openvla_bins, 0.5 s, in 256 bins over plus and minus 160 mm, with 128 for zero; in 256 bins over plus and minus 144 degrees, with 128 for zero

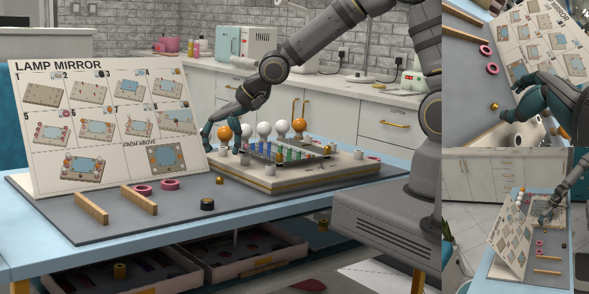R 2 3 1244, -4 97 24, -94 -12 31, 48, tips 13 9 104, 20 69 106, 6 70 105. Base. Camera 1234, 4 -97 -24

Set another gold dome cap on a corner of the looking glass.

127 151 135 128 128 128 111 128 133 128 128 124 128 128 122 128 128 128 128
